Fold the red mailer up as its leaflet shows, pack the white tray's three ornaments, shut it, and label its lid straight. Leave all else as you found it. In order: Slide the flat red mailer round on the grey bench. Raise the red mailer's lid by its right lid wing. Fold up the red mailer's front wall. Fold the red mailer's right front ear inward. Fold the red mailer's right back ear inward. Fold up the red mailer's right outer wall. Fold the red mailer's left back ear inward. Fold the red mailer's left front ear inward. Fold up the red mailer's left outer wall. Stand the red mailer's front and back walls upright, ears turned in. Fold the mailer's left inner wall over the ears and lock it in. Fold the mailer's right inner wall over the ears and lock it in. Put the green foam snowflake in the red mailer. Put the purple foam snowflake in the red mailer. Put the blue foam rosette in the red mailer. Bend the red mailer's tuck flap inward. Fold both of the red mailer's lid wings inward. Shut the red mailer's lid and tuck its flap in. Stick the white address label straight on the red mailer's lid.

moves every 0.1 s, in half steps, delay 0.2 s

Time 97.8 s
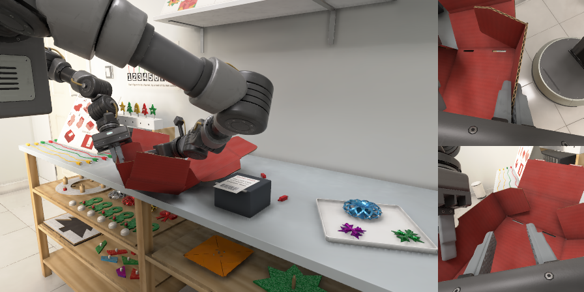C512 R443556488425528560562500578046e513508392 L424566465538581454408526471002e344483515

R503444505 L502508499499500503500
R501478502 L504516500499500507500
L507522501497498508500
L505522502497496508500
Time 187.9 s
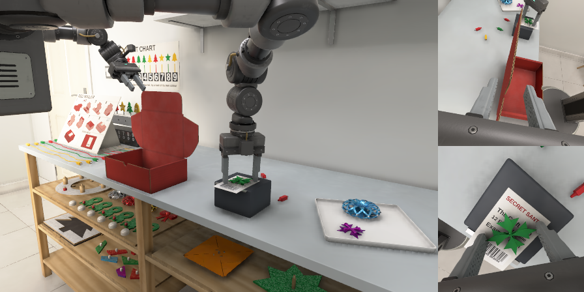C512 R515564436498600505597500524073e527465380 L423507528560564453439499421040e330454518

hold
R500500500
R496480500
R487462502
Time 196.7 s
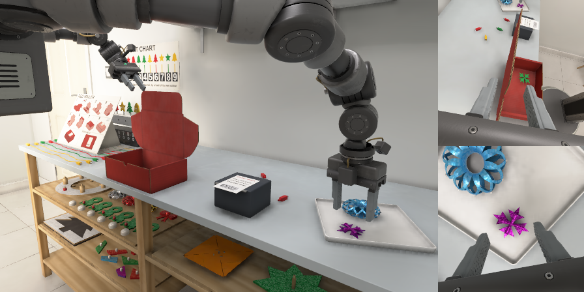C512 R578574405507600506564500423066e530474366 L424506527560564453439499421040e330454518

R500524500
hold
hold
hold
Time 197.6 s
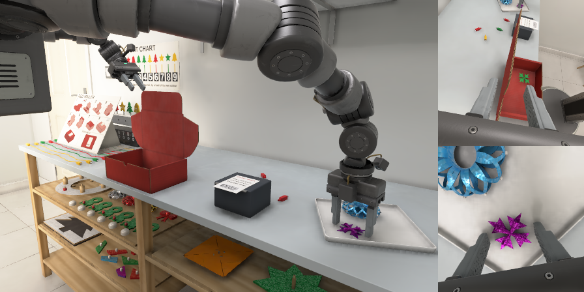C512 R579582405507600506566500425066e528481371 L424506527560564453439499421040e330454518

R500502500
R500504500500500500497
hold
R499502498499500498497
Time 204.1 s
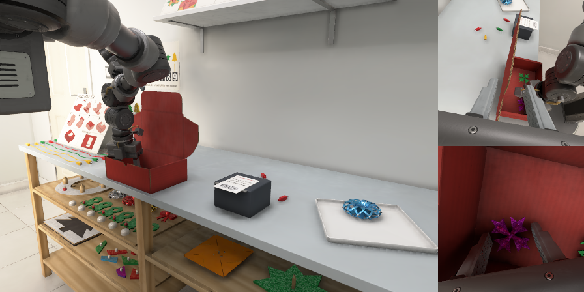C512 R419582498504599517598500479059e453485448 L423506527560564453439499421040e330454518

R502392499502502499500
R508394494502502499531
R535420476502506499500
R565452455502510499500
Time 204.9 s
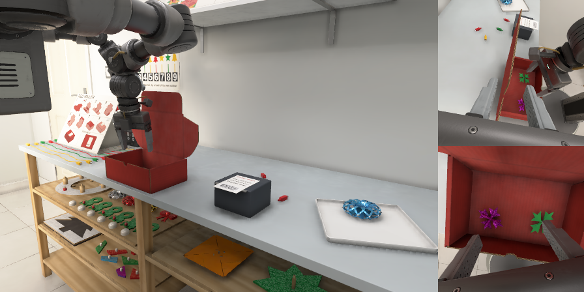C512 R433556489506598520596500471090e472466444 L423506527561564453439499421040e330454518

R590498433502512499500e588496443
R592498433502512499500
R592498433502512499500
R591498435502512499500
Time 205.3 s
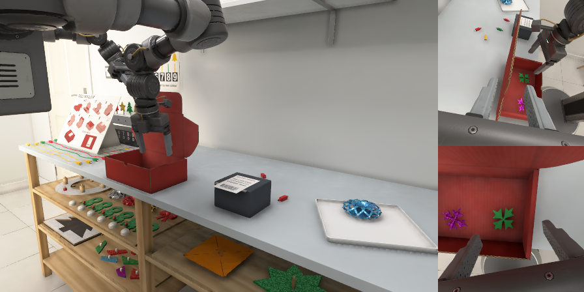C512 R451555475508597521593500463090e491464433 L423506527561564453439499421040e330454518

R590498438502512499500
R592498439501512497520
R596498442501514497500e562492418
R598498445504514498500e559490411
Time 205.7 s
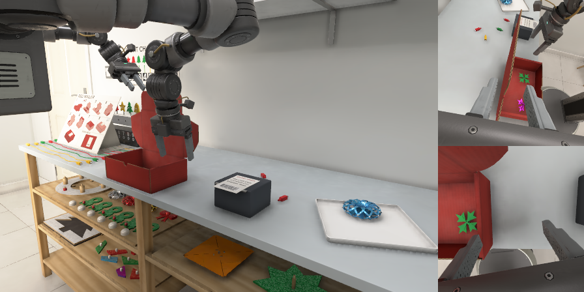C512 R470555461511597522590500456090e508464418 L423506527560564453439499421040e330454518

R601498452504514498500e553496409
R603500456503514496500
R604498462503516496500
R606500466504518496500
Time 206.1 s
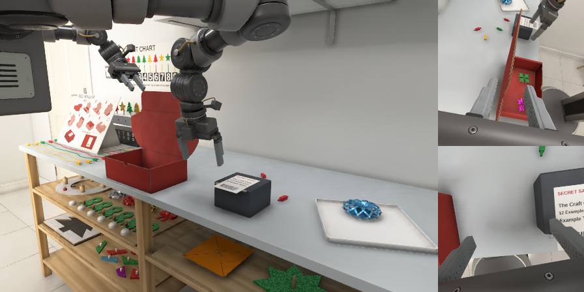C512 R491554450515596523585500447110e520463399 L423506527560564453439499421040e330454518

R607500468504518496500
R607502468504518496500
R608500467504518496500e517500429
R608500467504516496500e512496434
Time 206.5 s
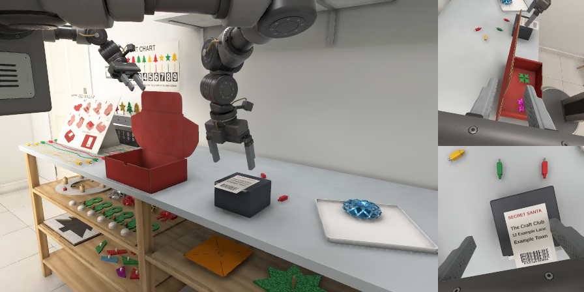C512 R513554443520595523577499437110e527464381 L423506527561564453439499421040e330454518

R609500468504516496500
R608500471504516496500
R607502474504516496500
R611504477504516496500
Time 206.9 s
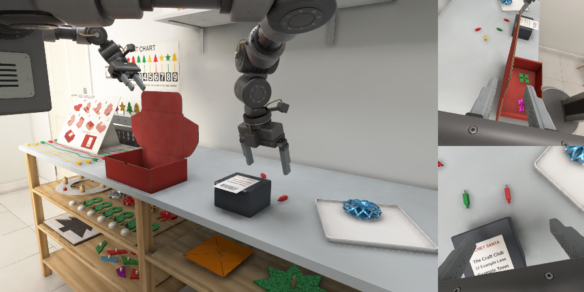C512 R533555437525594523570499429110e530464367 L423506527561564453439499421040e330454518

R610504479504516496500
R609504482504516496500
R608506485502514495500
R610508488502512495500e499508525
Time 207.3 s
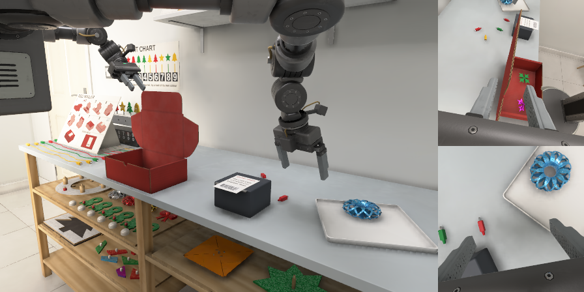C512 R559556431530593523560500420110e530466360 L424506527560564453439499421040e330454518

R611510490504512494500e498506532
R612508492504514494500e494512543
R610508493502514495500e490526556
R601510493503512496500e486532567
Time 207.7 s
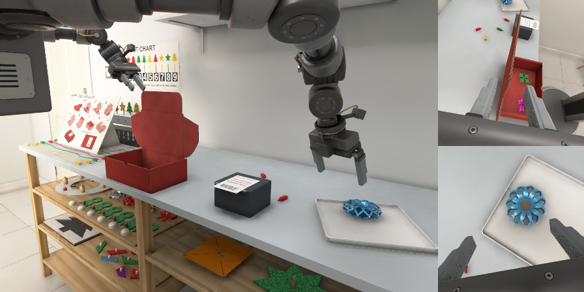C512 R579557429534591521554500416110e530468364 L423506527561564453439499421040e329454518

R564506498
R525500501501502497500
hold
hold
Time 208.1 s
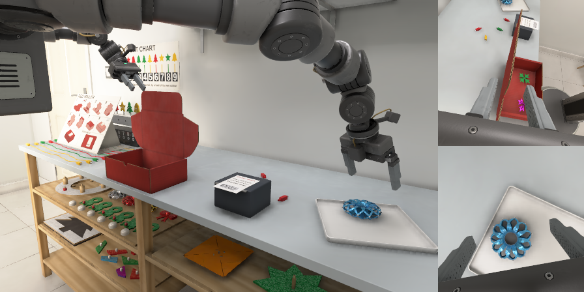C512 R600559427538590520547500412110e528473376 L424506527560564453439499421040e329454518

hold
hold
R489526505497488504497
R478552506496476506500
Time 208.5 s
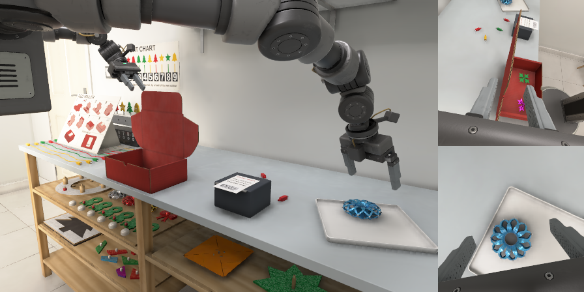C512 R599559427539590520547500412110e528473376 L423506527561564453439499421040e330454518

R478576504496474506500
R486584503497482504500
R491574500499490503500
R498548501
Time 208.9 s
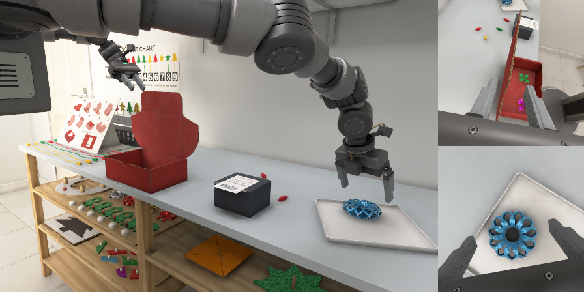C512 R596571428532592523559500419107e527479378 L423506527561564453439499421040e330454518

R500526500
R500514500
hold
R500502500
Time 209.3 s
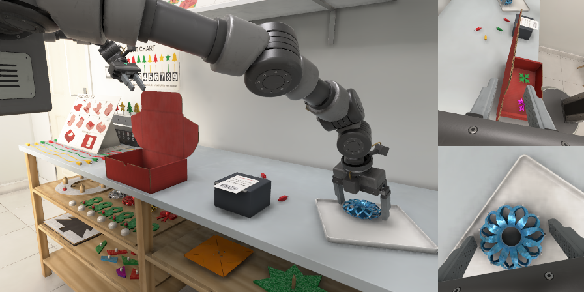C512 R595580428531592524561500421107e524488384 L424506527560564453439499421040e330454518

hold
R500500500500500500497
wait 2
R499500498500500500497
R499500498500500500497
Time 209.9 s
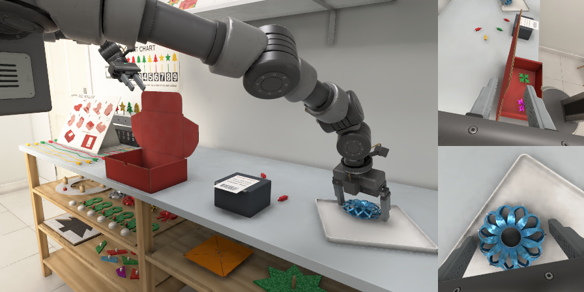C512 R596581428531592524561500421107e523489384 L424506527560564453439499421040e330454518

hold
R500498500500500500497
hold
R500500500500500500497
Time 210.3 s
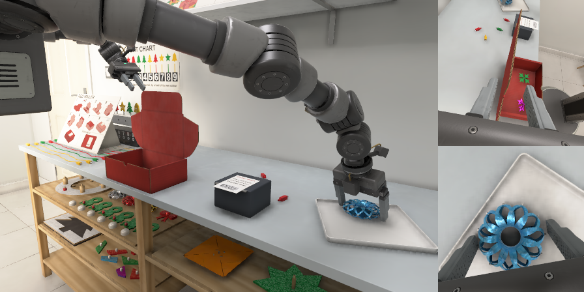C512 R595581428531592524561500421101e523489384 L424506527560564453439499421040e330454518

hold
R500500500500500500497
hold
R500500500500500500497
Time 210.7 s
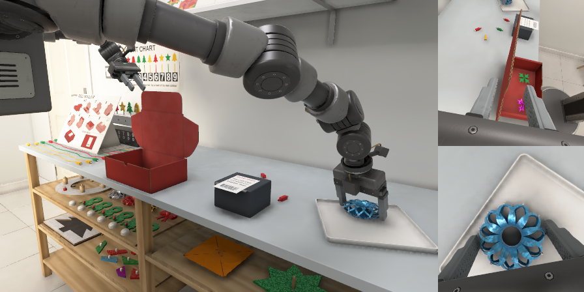C512 R595581428531592524561500421096e523489384 L423506527560564453439499421040e330454518

hold
R496486500500500500497
R489460501
R486438498500500500497
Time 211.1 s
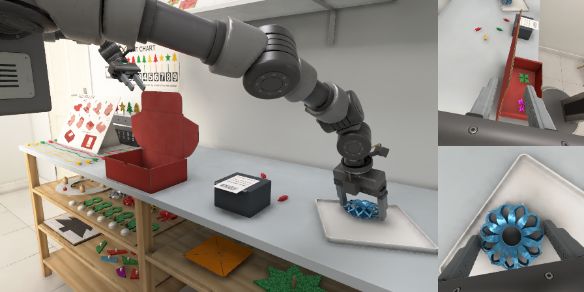C512 R596581428531592524561500421093e523489384 L423506527560564453439499421040e330454518

R483432497500500500500
R487446500500500500497
R494472501
R498494501500500500497
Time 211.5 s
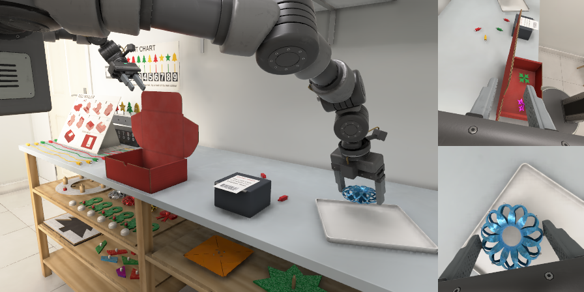C512 R593569428531592524561500421090e528479376 L423506527560564453439499421040e330454518

hold
R500502500500500500497
R479492502
R436474507500496500497
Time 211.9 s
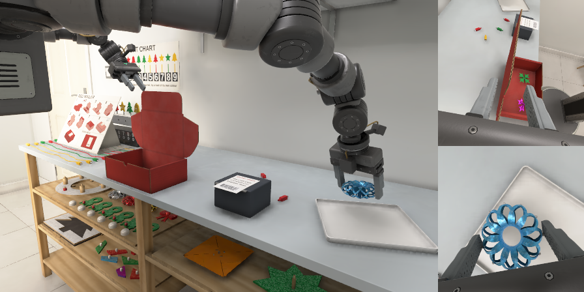C512 R592567428531592524561500421088e528476373 L424506527560564453439499421040e330454518

R407462510500494500500
R394460512501494502497
R394464516499494503500
R396472520498494501497e503476483
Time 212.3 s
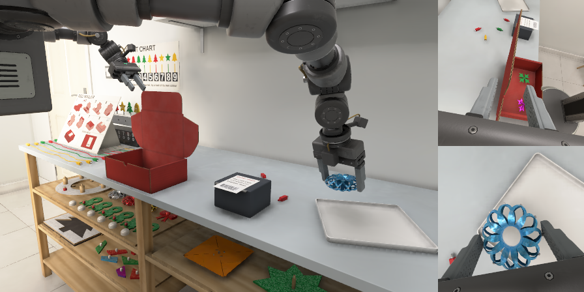C512 R578562429531592525563500422086e530471365 L424506527560564453439499421040e330454518

R395480523500494500500e502478495
R393486526501494502497
R392492529501494502500
R391496532500494500497
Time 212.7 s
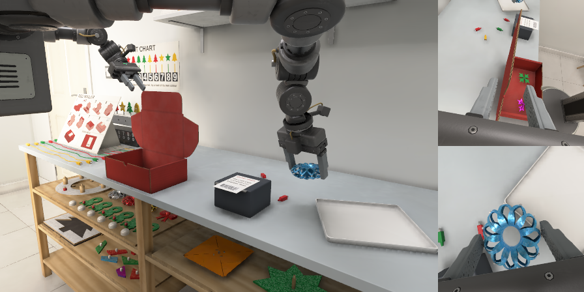C512 R557556434530592526566500425084e530466360 L424506527560564453439499421040e330454518

R391500532498494501500
R392500533500494500497
R393500532500494500500e490494565
R393500532500494500497
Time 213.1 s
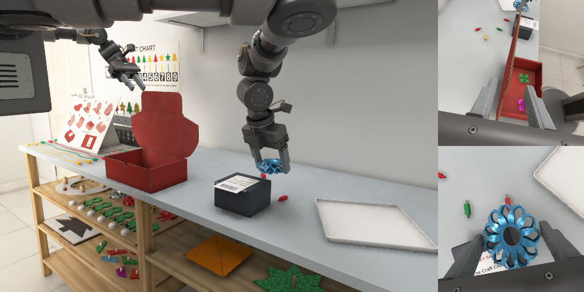C512 R534555440529592528569500428082e530466366 L424506527560564453439499421040e330454518

R394498534500494500500
R394500534500494500497
R396500538500494500500
R398500541500494500497
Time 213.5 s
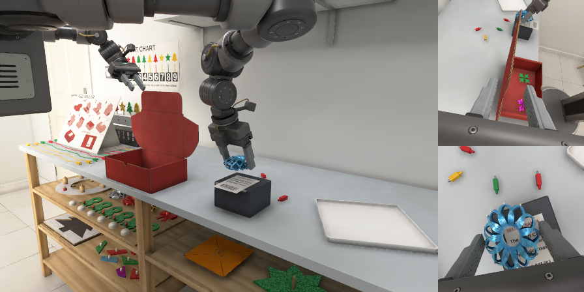C512 R512555447528591529572500431080e527465381 L423506527560564453439499421040e330454518

R399500548e446490611
R400500551498496501497e432472616
R404498558498496501500e425472610
R408500561500496500497e424488595
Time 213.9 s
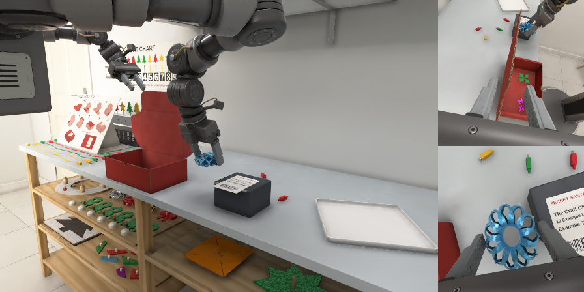C512 R491555456527591530575500433078e519465402 L424506527560564453439499421040e330454518

R409498565500496500500e417480590
R411502564500496500500e414482583
R414498569500496500500e412490575
R413502567500496500500
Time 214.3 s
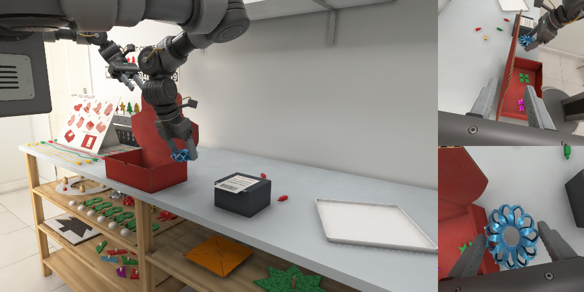C512 R472555470526592531577500436077e502461424 L424506527560564453439499421040e330455518

R413500567
R413500567501496502500
R414504569
R417510567502496499500
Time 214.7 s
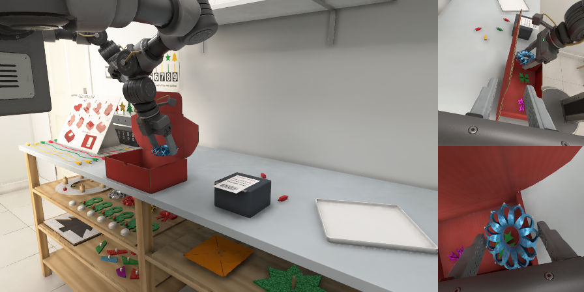C512 R453555484525592531578500437076e484461438 L423506527560564453439499421040e330454518

R435532554
R462562536
R490586521
R504594509
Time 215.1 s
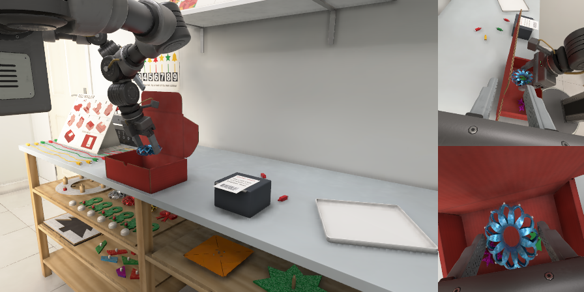C512 R438560497525591532579499439076e467465446 L423506527561564453439499421040e330454518

R509582505
R505558502
R503532501
hold
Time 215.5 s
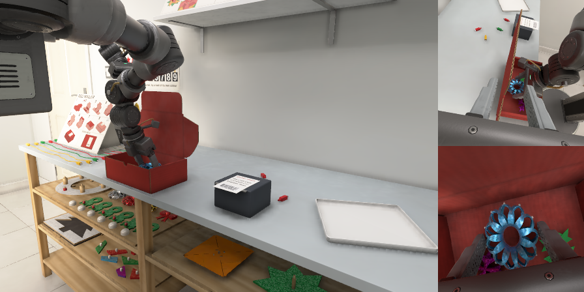C512 R438577499525592532579500439076e462479447 L424506527560564453439499421040e330454518

R502502499
hold
hold
hold
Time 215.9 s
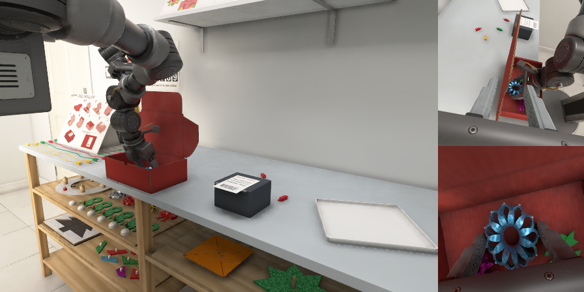C512 R438580499525591532579500439076e461482446 L423506527561564453439499421040e330454518

R499500498500500500530
hold
hold
hold
hold
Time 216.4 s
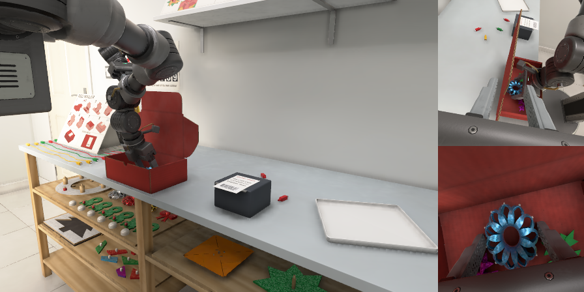C512 R438580499525591532579500439083e461482446 L423506527561564453439499421040e330454518

hold
R500492500
R496454496
R492410488
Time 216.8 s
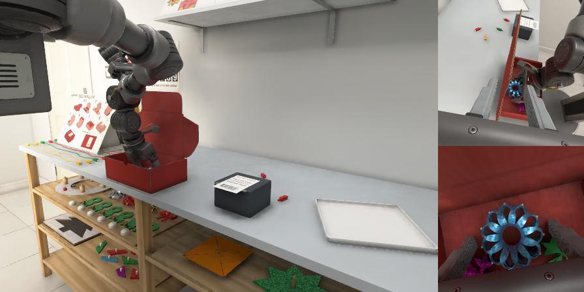C512 R438580499525591532579500439106e461482446 L423506527560564453439499421040e330454518

R490388485
R491388482498498501460e516416501
R503398479496486500460e522398491
R520412472493476499460e536402482
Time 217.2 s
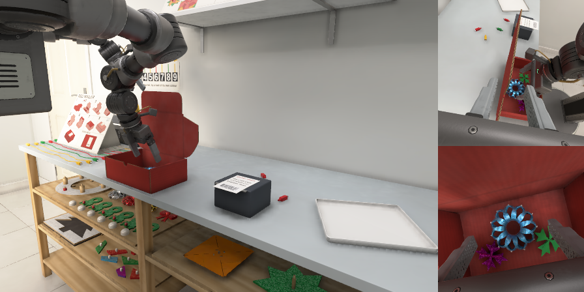C512 R437562497525591533580500439106e464472447 L423506527560564453439499421040e330454518

R533434468490468498460
R536452469488464499460
R540464469487462500500
R540466472488462499500
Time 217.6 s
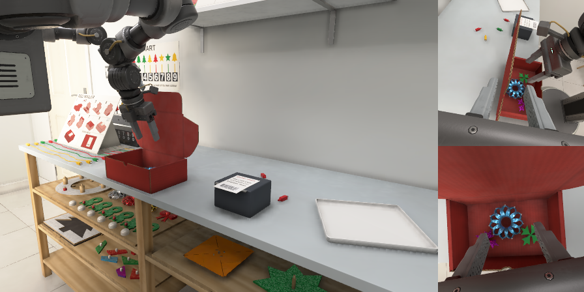C512 R440547492520592532588498452067e472453443 L423506527561564453439499421040e330454518

R539468470488462499500
R538466468487460497500
R539466470488460499500
R540466469488462499500e550480457
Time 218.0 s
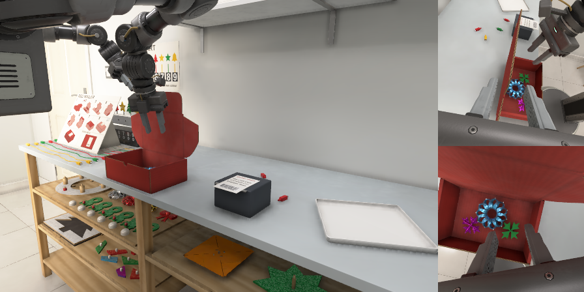C512 R449539485512595528598493482041e484446436 L423506527561564453439499421040e330454518

R540468469488462499500
R540468472488462499500
R539470479488462499500
R539472485487462497500
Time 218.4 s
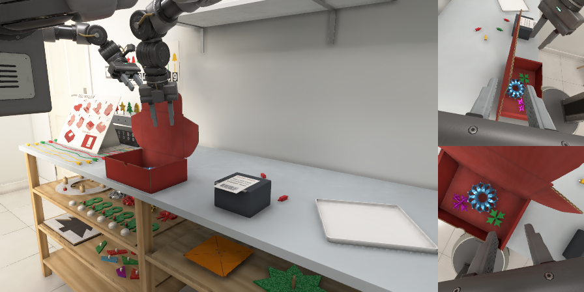C512 R457532478506597523599492511041e494441427 L424506527560564453439499421040e330454518

R539480494487462497500
R539482503488462499500
R539488512488462499500
R539490521490462498500
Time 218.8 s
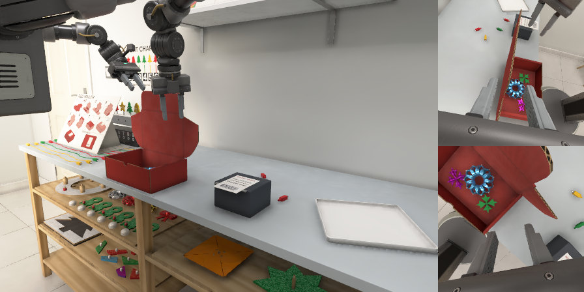C512 R465527476501599516592493538041e499437421 L423506527561564453439499421040e330454518

R539492525490462498500
R538494528490462498500
R539494530487462497500
R536494529490464498500
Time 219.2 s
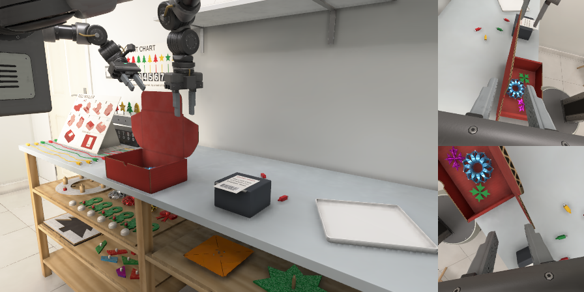C512 R473525480499600508578496562041e498435421 L423506527560564453439499421040e330454518

R523496520495476498500
hold
R502500499
hold
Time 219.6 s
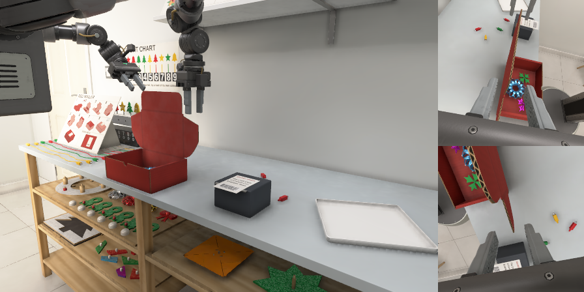C512 R479524485499600502563500577041e492434426 L423506527560564453439499421040e330454518

hold
hold
R502526499498500501500 L517518489
R503550501496498502500 L534534479
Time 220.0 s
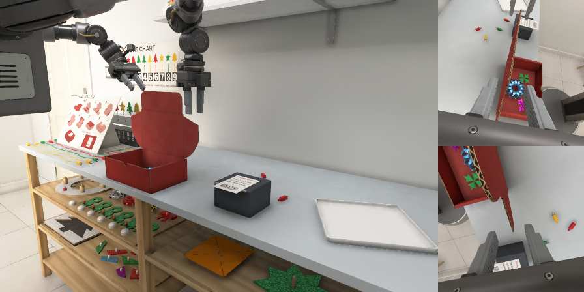C512 R480524485499600502563499577041e492434426 L423506527560564453439499421040e330454518

R504558500 L543544474502500499500
R503546501500498500460 L542542477502500499460
R499528498 L533534477
L524524481
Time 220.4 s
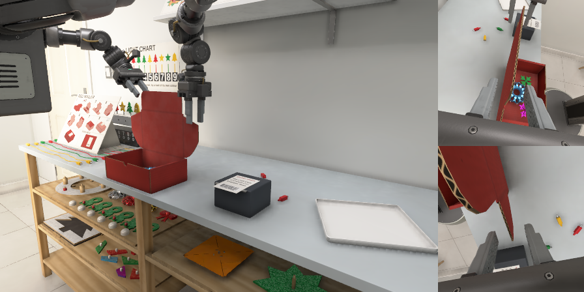C512 R480533485498600500563501578041e492440428 L430513523561564453439500421040e333458518

L512512488
R500498500
hold
L498500501502500499500
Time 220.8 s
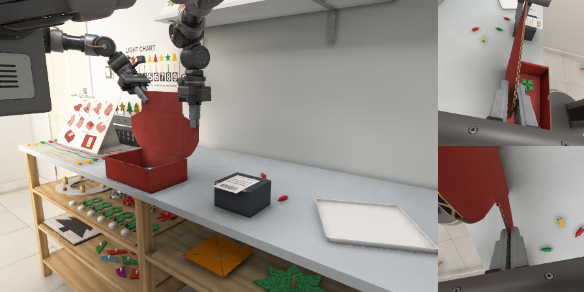C512 R480535485499600500562501578003e493442428 L435517520561564453439500421010e337462518

L496500497513500489500
L493500495524500481500
L491502491531500476500
L491502491532500475500
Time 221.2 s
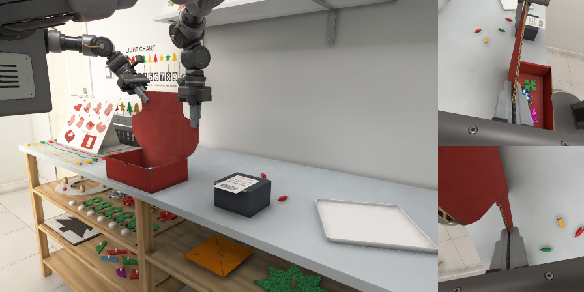C512 R480535485499600500562501578002e493442428 L434517520564564457439508421002e334463518

L492504493532502475500
L492504493532502475500
L492504493531502473500
L492506493531500473500
